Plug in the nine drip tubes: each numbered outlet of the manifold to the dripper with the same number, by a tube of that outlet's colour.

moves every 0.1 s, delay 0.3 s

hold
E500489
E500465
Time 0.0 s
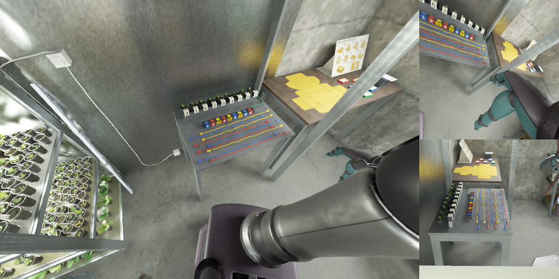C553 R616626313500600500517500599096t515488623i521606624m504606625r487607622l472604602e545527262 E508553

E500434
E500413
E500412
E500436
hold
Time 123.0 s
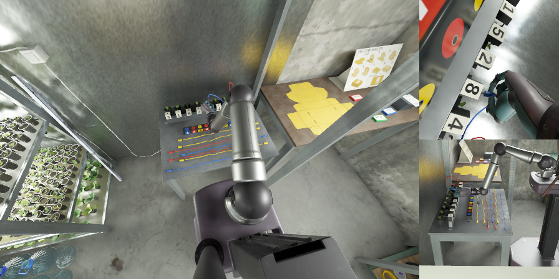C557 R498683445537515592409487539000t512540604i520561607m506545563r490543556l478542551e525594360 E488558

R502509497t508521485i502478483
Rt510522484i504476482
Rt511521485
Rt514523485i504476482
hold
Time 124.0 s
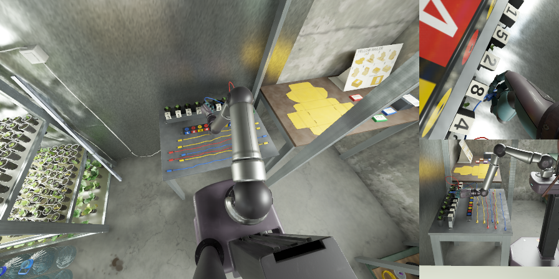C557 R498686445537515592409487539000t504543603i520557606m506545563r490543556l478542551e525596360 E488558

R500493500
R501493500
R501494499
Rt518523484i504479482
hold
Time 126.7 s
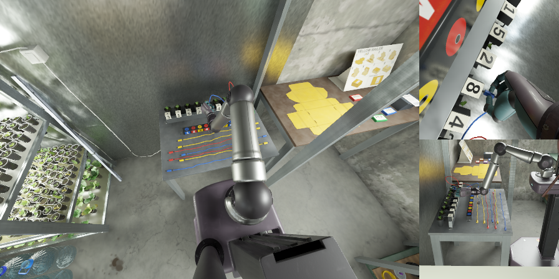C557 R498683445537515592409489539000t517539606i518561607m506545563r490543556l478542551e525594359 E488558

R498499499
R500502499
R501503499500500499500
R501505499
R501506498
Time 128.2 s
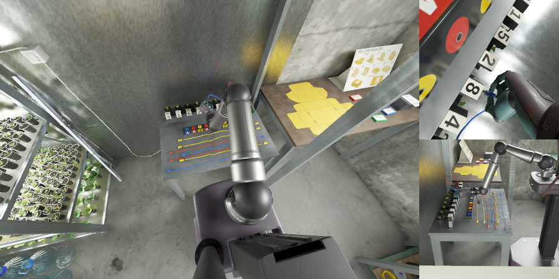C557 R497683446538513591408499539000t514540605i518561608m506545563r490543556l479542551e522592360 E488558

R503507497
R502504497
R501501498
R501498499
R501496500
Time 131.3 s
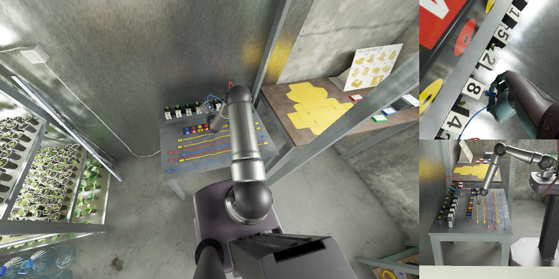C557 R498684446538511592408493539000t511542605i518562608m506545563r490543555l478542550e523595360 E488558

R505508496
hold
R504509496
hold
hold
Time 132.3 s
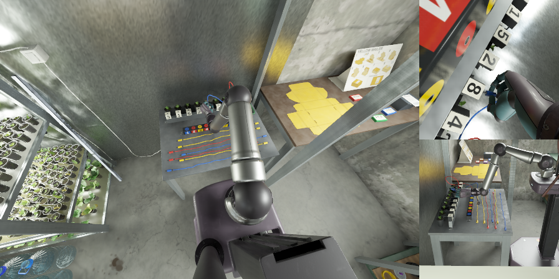C557 R498684446538511592408493539000t511542605i518562608m506545563r490543555l478542550e523595360 E488558

R501493500
R500491501
hold
hold
R500498499
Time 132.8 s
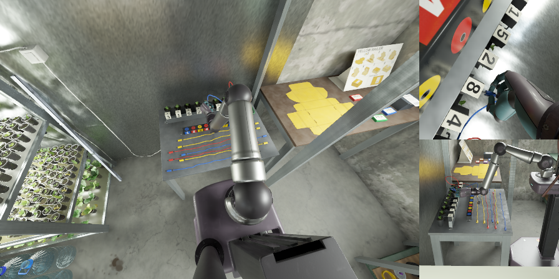C557 R498683445538512592408494539000t512542605i518562608m506545563r490543555l478542550e523593359 E488558

hold
hold
Rt509522483i505477484
Rt508518487i504480487m500500499
Rt507515490i503483490
Rt506514491i503485491
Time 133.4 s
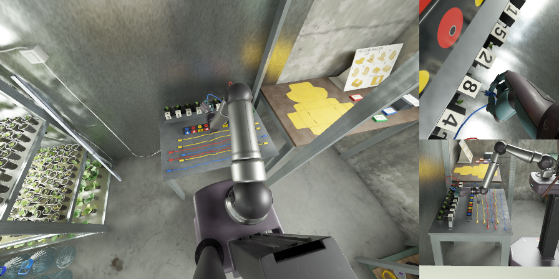C557 R498681445538512592408494539000t512542605i518562608m506545563r490543555l478542550e523592359 E488558

Rt505513492i503486492
Rt504512493i502487493m500500501
Ri501488493
Rt504511494i501488494
Ri502489494
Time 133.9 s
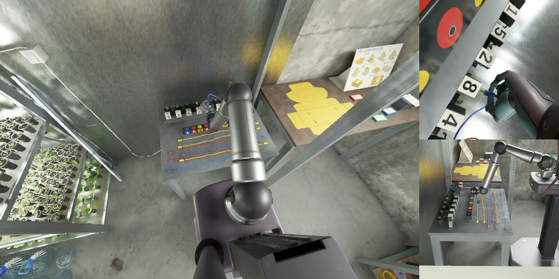C557 R498681445538512592408494539000t514541605i519562608m506545562r490543555l478542550e523592359 E488558

hold
Rt503510494
hold
hold
R501500499502500502500i502489495
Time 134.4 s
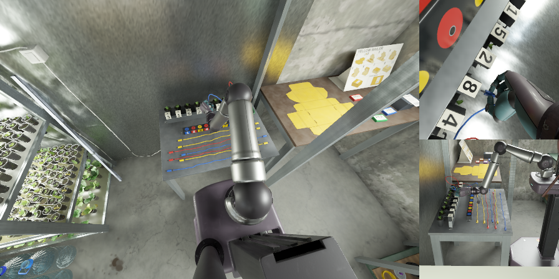C557 R498681445538512592408494539000t514540605i518562608m506545563r490543555l478542550e523592359 E488558

R502501498503500503500
R503502498505500505500
R503503498505500504500
R502504499504500503500
R501504499
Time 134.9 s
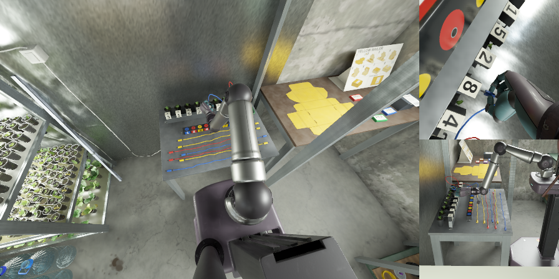C557 R498681445538511592408492539000t514540605i518562608m506545563r490543555l478542550e523592359 E488558

R501505499
R501504498t502510495
R501504499
R501505498
R501505498
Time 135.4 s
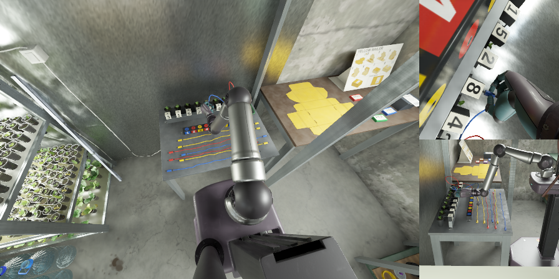C557 R498683445538508592409487538000t514540605i518562608m506545563r490543555l478542550e524597360 E488558

R501506498
R501507498
R502507498
R502507498
hold
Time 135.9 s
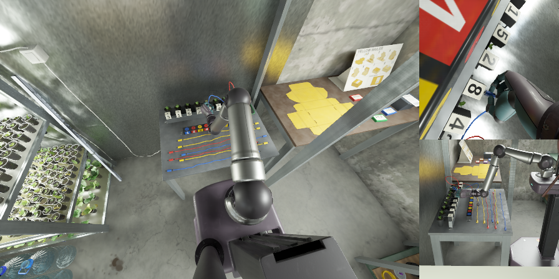C557 R498684445537508592409487538000t513540605i518562608m506545563r490543555l478542550e523598360 E488558

hold
hold
R501501499t503507496i502491495
R500498500t501502499i501497499
Rt500499500i500501500
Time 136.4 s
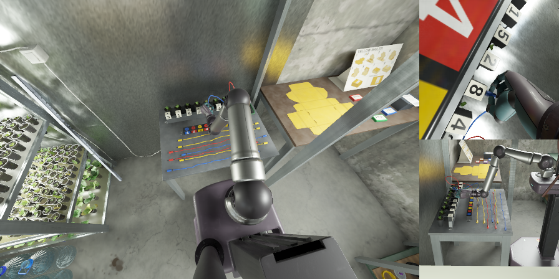C557 R498685445537508592409487538000t512540605i518562608m506545563r490543555l478542550e523599361 E488558

R500497499499500500500t500497500i499503500
R500495500495500499500t500496501i499504500
R499492501491500498500t500497500e504482497
R499490502488499497500t501495501i500500499m500499502r500499502l500499501
R499490502487499497500t503495500i500498499m500499505l501497503
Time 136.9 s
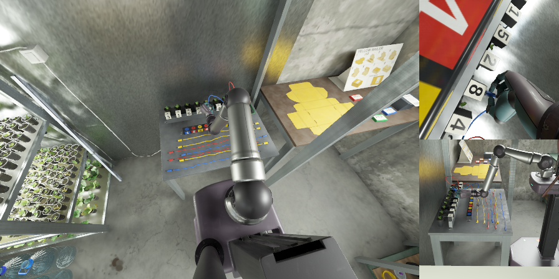C557 R498685445538509592409487538002t512538605i517565609m506545563r490543555l478542550e523598360 E488558

R500490502486499497500t504496500m500498507r500498506l501498505
R499490502487499498500i500498500m500499507r500499504
R499492501490500498500t502499501m500500506l500500502
Rt502499501r500498503l500500503
Rr500498503l500500503
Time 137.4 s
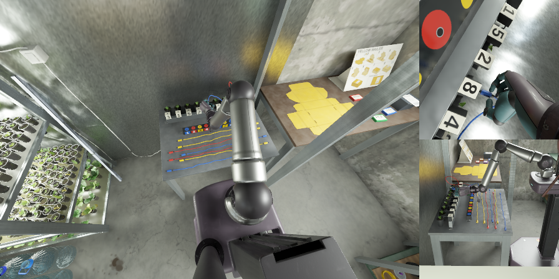C557 R497682446537523590408497539007t515532606i518565608m506543569r490541560l479539554e524589358 E488558

Rm500500501r500499503
R501499499m500500501l500500502
Rr500501501
Rr500501501
Rr500501501
Rr500500501
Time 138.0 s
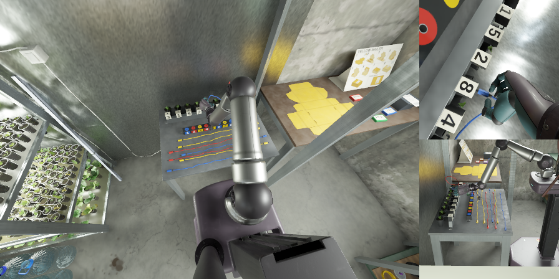C557 R497681446538528588408501539008t517531607i518564608m506543574r490539565l478539559e524584356 E488558

hold
Rt500505500i501495500
R500497500
R500496500i501495500
Ri500495500
Ri500495500
Rt500496500i500495500
Ri501494500
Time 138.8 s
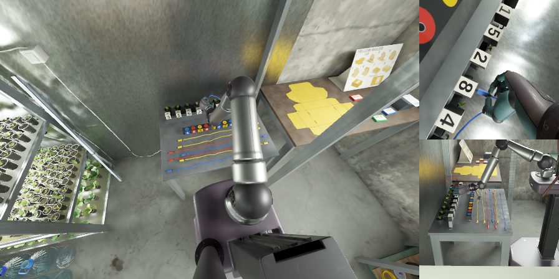C557 R497680446538528588408501539001t517535607i519559608m506543574r491540566l478539559e524583356 E488558

R502499499t501502499i501497498
R502500498t501508497i501494496m500500497r500500498l501500498
R502502498t501511496i501494495r500500497
R502504498m500500497l501501497
R502506498t501508496i502493496m500500497r500500497
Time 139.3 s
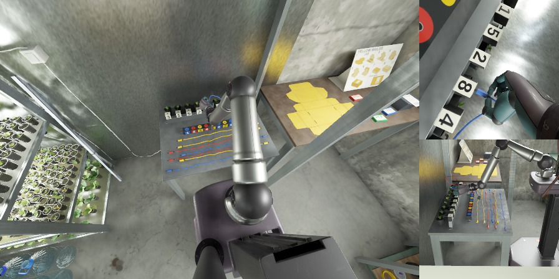C557 R497680446538528588408501539000t518534606i519553608m506543574r491540566l478539559e524583356 E488558

R502508498t501509496i502492495m500500497r500500497l500500498
R502509497i502491495m500500497l500500498
R503511496m500500497r500500497l500500498
R504514495m500500497l500501498
R506517494i495492495m500500497r499501497l500501498
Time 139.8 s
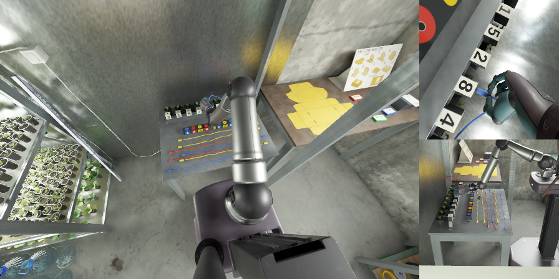C557 R497680447537528589408500539000t517537605i522554608m506543569r491540561l479540555e524584357 E488558

R506519493
R506520494m500501498l500501498
R506520494
Rr500501499
R506519495
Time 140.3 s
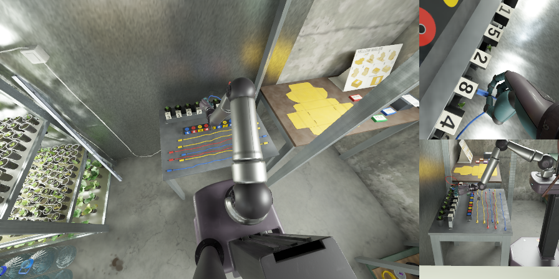C557 R497681447537527589408499539000t517537605i521554608m506543565r490540558l478541553e524585358 E488558

hold
Ri501489494m500501499r500502499
hold
hold
hold
hold
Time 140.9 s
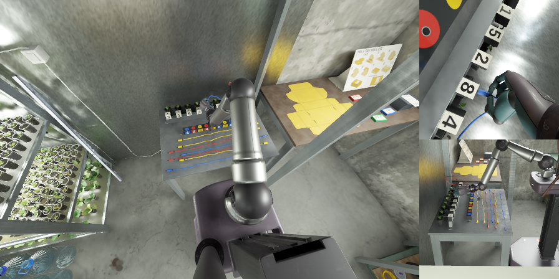C557 R497682447537527589408498539000t514538605i519555608m506545563r490542556l478542551e524586358 E488558

hold
R503515495
R504516495
R504517494
R504518494
R504519494
R504520494
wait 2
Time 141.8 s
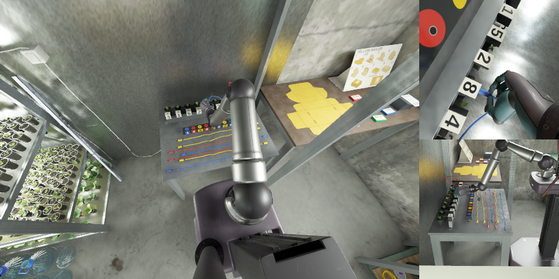C557 R498683447537527589408499539000t515538605i519555608m506545563r490543556l478542551e524587358 E488558

R502509497i502489494
R500500500t503503498i501494496m500500502r500499502l500500501
R500499501t503496500i500503498m500498507r500499503l501498505
R499499499t501491501i498510499m500500508r500498508
R496493489t501490502i498511500m500499509r500499505l501498506
R491486477500500500500i499509501l500499504e499483494
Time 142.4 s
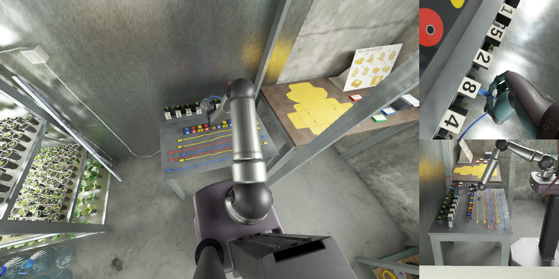C557 R498682447537528588408499539000t516538605i519555608m506545564r490542557l478542552e524586358 E488558

R485480461498501501500t500497501i499503501r500500502
R480480449494503503500l500500502
R476484442488507505500i500499500r500500502
R474488440482510508500r500500502
R475492442478513511500
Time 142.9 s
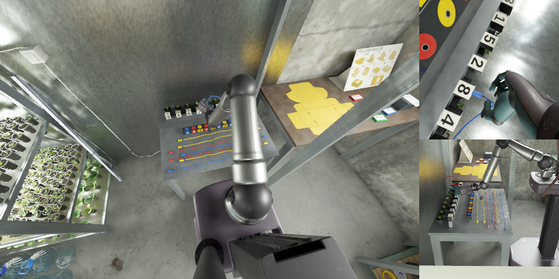C557 R494679439538530588408500540012t517528607i517567608m506544574r490541564l479539559e523581355 E488558

R476494445476514513500e491464476
R477495447475514515500t500501500e495468477
R477496448475514516500e497470477
R478496449476514517500e498473479
R479497449476514517500e499476480
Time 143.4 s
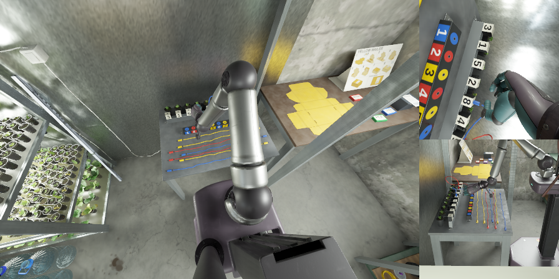C557 R484675417544556571415500553012t517527607i517566608m506544574r490541566l479539560e518565347 E488558

R480498449477514518500e502480483
R480499449478514519500e504484485
R481501449479515520500e508488489
R481502450480515521500e512492493
R482503450480515522500e516497499
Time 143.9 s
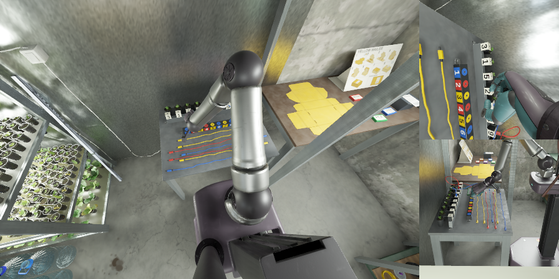C557 R475675395537584540427500568011t517528607i517566608m506544574r490541566l479539560e517554339 E488558

R482505450481514523500e521503505
R483507450482514523500e527511513
R483511450483514524500
R484515450484514524500
R484520451485514525500
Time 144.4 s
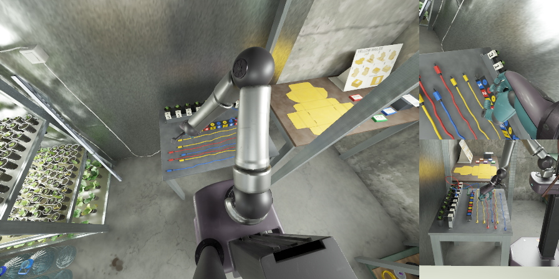C557 R465677374514599510442500581011t517528607i517566608m506544574r490541566l479539560e522551336 E488558

R485528452487514525500
R485536454489513524500
R487541461491511520500e529598538
R489543470494508515500
R493538481497505509500
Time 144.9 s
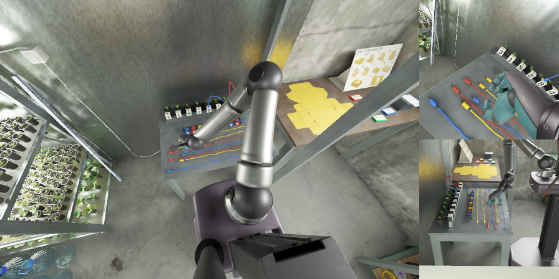C557 R457685354481598490459501591011t517528607i517566608m506544574r490541566l479539560e536566347 E488558

R497530490
R499520495
R500512498
R501507499
R501505499
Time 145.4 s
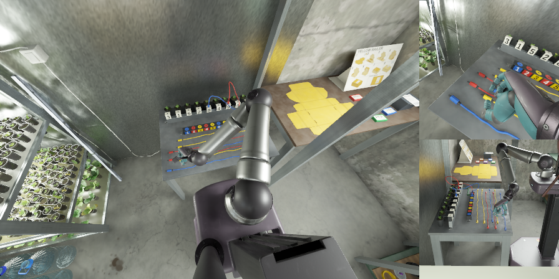C557 R452700345463592487467500594011t517528607i517566608m506544574r490541566l479539560e543598358 E488558

R501503499
hold
hold
hold
hold
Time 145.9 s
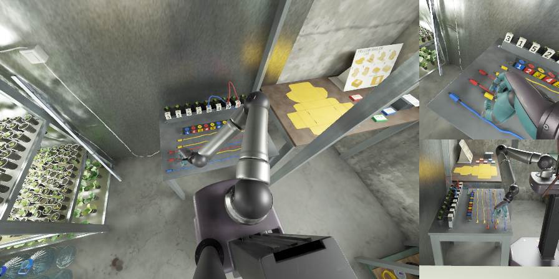C557 R452703344463592487467500595011t517528607i517566608m506544574r490541566l479539560e543602359 E488558

R501506506
R500513511
R500519513
R500520510e502519501
R501517504500499500500
R501514501
R502509499
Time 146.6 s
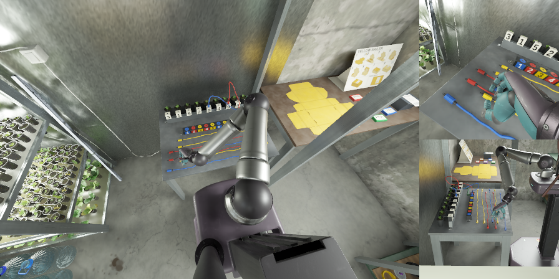C557 R452707348463592487467500594011t517528607i517566608m506544574r490541566l479539560e543604359 E488558

R501505497
R502502496
R502502495
R502504496
R502506497
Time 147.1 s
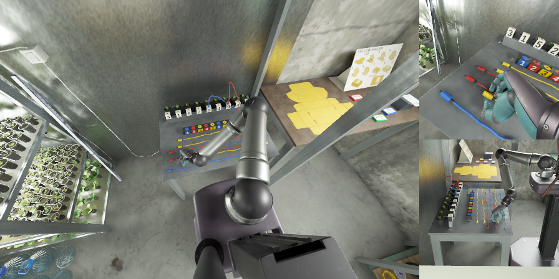C557 R452711348463592487466500594011t517528607i518565607m506544574r490541566l479539560e544608360 E488558

R501507499
R501506499
R501504499
hold
hold
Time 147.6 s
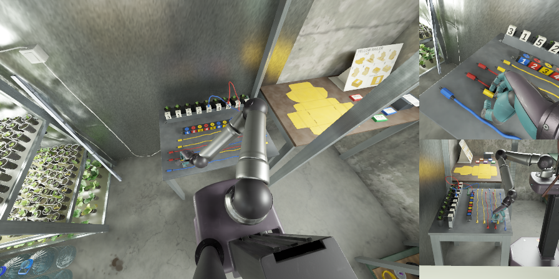C557 R452713347463592487466500594011t517528607i518565607m506544574r490541566l479539560e544610360 E488558

R501502499t500504500i500496501
R501501499
Ri500495500
Rt500503500i500501500
hold
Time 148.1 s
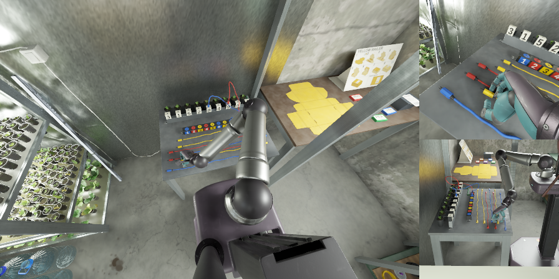C557 R452713347463592487466500594009t518530606i518565608m506544574r490541566l479539560e544611360 E488558

Rt500502500
Rt500498499i500497499l500500499
Rt500502498i501494498m500500498r500500498l500500498
Rt500505496i501490496m500500497r500500497l501500497
R501500498t501507497m500500497
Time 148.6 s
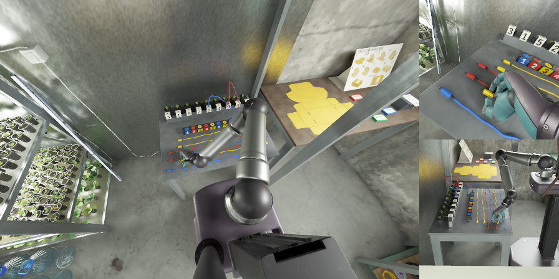C557 R452713347463592487466500594005t518534606i518565607m506544574r490541566l479539560e544611360 E488558

R500498498t501506498i501493498m500500497r500500497l501501497
R500495498m500500497r500500497
R500491499t500506498m500500497l500500498
R500489499t500507497i501493497m500500497r500500497l500500498
R500490500i501492497m500500497l500500498
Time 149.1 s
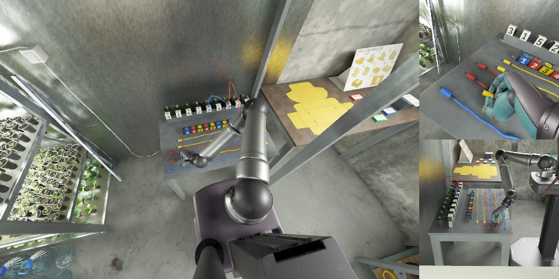C557 R452713347464592487466500594001t518536605i518559606m506544570r490541562l479540556e544611360 E488558

R501493500t501507497m500500497r500501497l500501498
hold
Rm500501498r499501498l500501498
hold
R500499499
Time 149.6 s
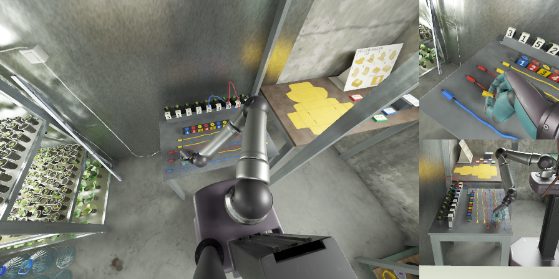C557 R452710347464592487466500594000t518536605i518559607m507544565r491541558l479540553e543607360 E488558

Rm500501499r500501499l500501499
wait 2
R501489505500501500500t501510494i502489494
R501478512500503500500t503519488i504482488m500499501r500500501l501499501e505479497
R502465520500510500500t504526481i506476481
R503458523500518500500r500501500
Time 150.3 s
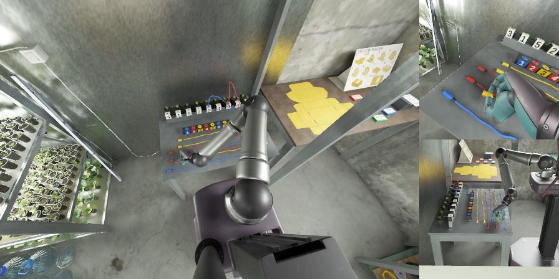C557 R452710347464592487466500594001t518536605i518559607m506545563r490542556l478542551e543607359 E488558

R504456525500525501500t504526481i506475481m500500499l500501500
R506457525501529500500
R508461526501531498500l500501499e488475496
R509464527501532495500e485475497
R511467530499531491500
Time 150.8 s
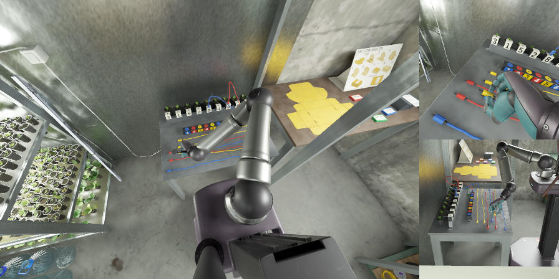C557 R453696356461592494486500599000t518537605i518559607m507545563r490543556l478542551e544596358 E488558

R514470532498529487500
R517474537496523481500
R521478541493516476500e483475492
R524484545491509472500e486482494
R528489547489504470500e486491497
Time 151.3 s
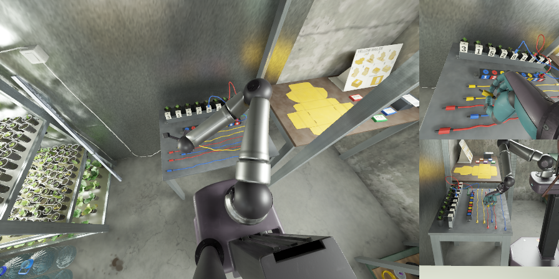C557 R458683368471595508528500596000t518538605i518559607m507545563r490543556l478542551e538585356 E488558

R530495547488501469500e483499501
R533499547488500469500
R534503546488499469500
R536506545489499469500
R537508543489497469500
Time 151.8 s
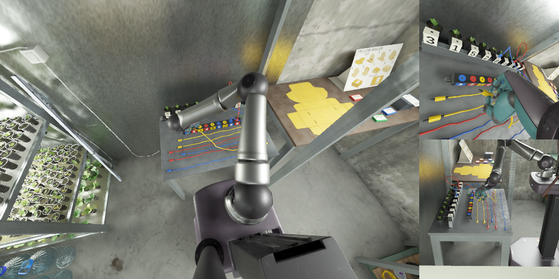C557 R470678386510599496538500593000t518538605i518559607m507545563r490543556l478542551e532578354 E488558

R537509540490494470500
R535510535492488472500
R534510530494483474500
R532509525495479476500
R532509521497477477500
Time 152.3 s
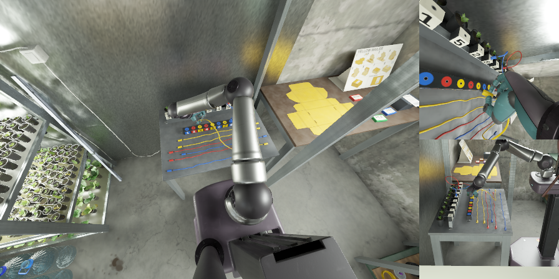C557 R486680403550585482534500594000t518538605i518559607m507545563r490543556l478542551e522584357 E488558

R532508518498476478500e500504501
R533508515500475478500e503503501
R534508513501475479500
R537508511502475479500
R543509510504475480500
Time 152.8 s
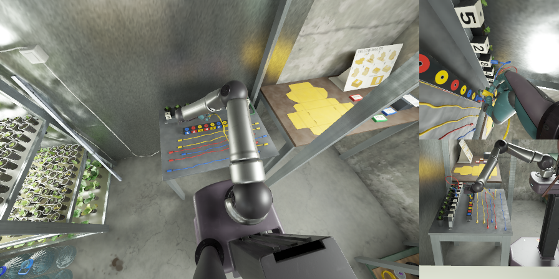C557 R499683412576565493509500600000t518538605i518559607m507545563r490543556l478542551e518588358 E488558

R548511509505475482500
R547515506504480487500
R542518503502487492500
R531519501501493496500
R520517500e509514504
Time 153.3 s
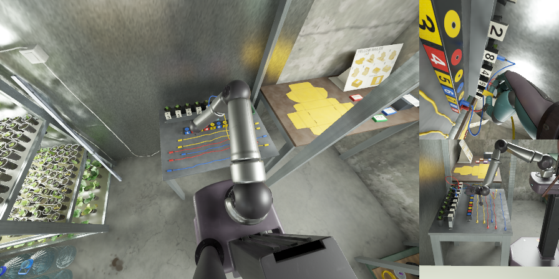C557 R517686419589538527471500596000t518538605i518559607m507545563r490543556l478542551e521588358 E488558

R510513499
R505509499
R502506499
R501504499
hold
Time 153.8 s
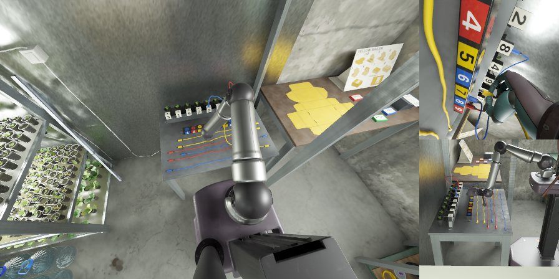C557 R527693419588533535463500593000t518538605i518559607m507545563r490543556l478542551e525592359 E488558

hold
hold
hold
hold
hold
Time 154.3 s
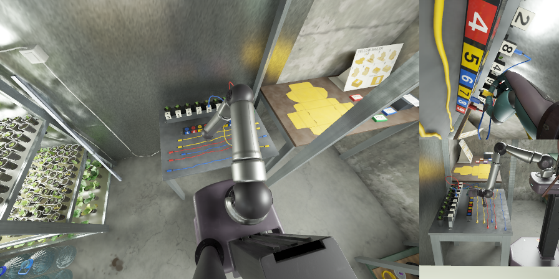C557 R527694419588533535463500593000t518538605i518559607m507545563r490543556l478542551e525593359 E488558

hold
R502502499499500499500
R503503500499500497500
R503505500498501497500
R502504500499501497500
R501504499
R501505499
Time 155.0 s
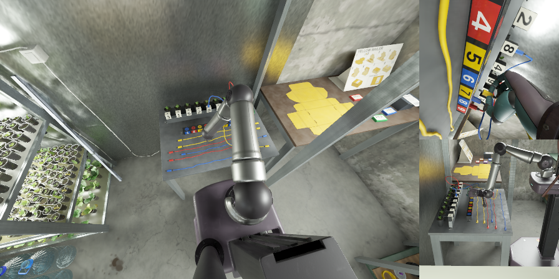C557 R527695419588532535463501593000t518538605i518559607m507545563r490543556l478542551e525594359 E488558

R501506499
R501506499
R501505498
R501506498
R501507498
